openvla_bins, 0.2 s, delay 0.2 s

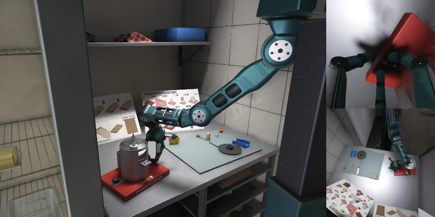R -44 242 1093, -8 98 19, -67 9 -73, 38, tips 0 -28 152, 23 13 152, -24 14 152. Base. Camera 601, -1 -96 -29

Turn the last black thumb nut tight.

135 129 127 128 128 128 69 128 128 128 128 128 128 128 128 128 128 128 128
